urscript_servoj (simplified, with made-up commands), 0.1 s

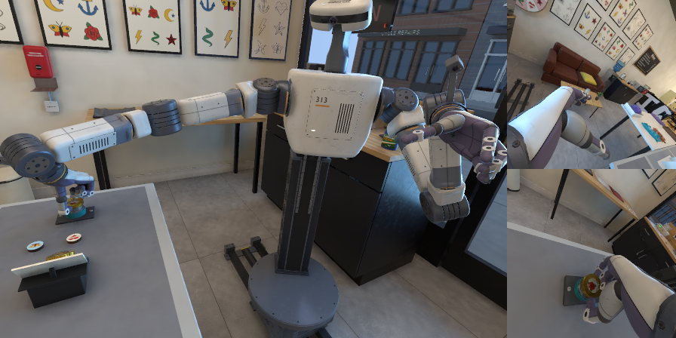R joints 68 62 -65 32 58 -115 143, 387 -720 31, -1 0 -100, -100 -2 1, 25, tips 11 21 106, 16 75 108, 6 45 62, -10 43 56, -22 42 51. L joints 42 17 -21 132 17 -85 100, 560 69 328, 52 -80 -28, -84 -53 -4, 96, tips 15 12 123, 21 -106 124, 4 -106 125, -13 -107 122, -28 -104 102. Torso joints 677. Base. Camera 969 -234 449, -91 -1 -41, -4 100 7
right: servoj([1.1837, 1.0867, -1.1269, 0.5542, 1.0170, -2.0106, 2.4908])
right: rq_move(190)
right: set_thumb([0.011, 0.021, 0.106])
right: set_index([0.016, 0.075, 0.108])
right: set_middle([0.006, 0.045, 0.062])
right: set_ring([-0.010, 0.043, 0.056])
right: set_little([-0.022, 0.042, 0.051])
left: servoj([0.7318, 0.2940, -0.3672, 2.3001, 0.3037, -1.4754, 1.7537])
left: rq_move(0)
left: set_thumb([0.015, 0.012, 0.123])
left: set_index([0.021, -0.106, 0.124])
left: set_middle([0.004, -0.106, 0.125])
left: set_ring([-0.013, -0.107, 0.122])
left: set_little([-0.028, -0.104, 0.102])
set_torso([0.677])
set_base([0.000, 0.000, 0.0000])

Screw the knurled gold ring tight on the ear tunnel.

right: servoj([1.1885, 1.0852, -1.1257, 0.5392, 1.0150, -2.0056, 2.4840])
right: rq_move(182)
right: set_thumb([0.011, 0.018, 0.106])
right: set_index([0.016, 0.078, 0.108])
right: set_ring([-0.011, 0.043, 0.055])
right: set_little([-0.021, 0.041, 0.052])
left: servoj([0.7325, 0.2931, -0.3687, 2.3004, 0.3021, -1.4765, 1.7541])
set_base([0.000, 0.000, 0.0001])
